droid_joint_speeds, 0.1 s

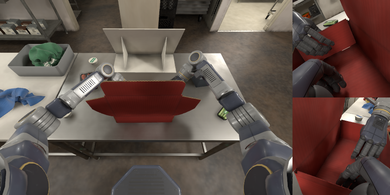R joints 27 57 -60 56 92 -102 -56, 456 -116 53, -49 0 -87, -2 100 0, 25, tips 15 28 123, 21 65 125, 4 70 125, -12 71 122, -27 68 109. L joints 32 56 -76 69 96 -76 -57, 463 48 20, -24 -11 -97, -4 99 -10, 28, tips 15 -25 124, 21 -69 125, 4 -68 125, -13 -69 122, -28 -72 109. Torso joints 515. Base. Head 0 55. Camera 105 1 605, 57 0 -82, 0 -100 0

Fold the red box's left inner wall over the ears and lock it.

[-0.10, 0.06, -0.01, -0.12, 0.02, -0.07, -0.05, 0.80, 0.010, 0.013, -0.009, 0.000, -0.012, -0.010, 0.000, 0.000, 0.000, 0.000, 0.000, 0.000, 0.000, 0.000, 0.000, 0.00, 0.00, 0.00, -0.01, 0.00, 0.00, -0.01, 0.65, 0.000, 0.000, 0.000, 0.000, 0.000, 0.000, 0.000, 0.000, 0.000, 0.000, 0.000, 0.000, 0.000, 0.000, 0.000, 0.000, 0.000, 0.000, 0.00, 0.00, 0.00]
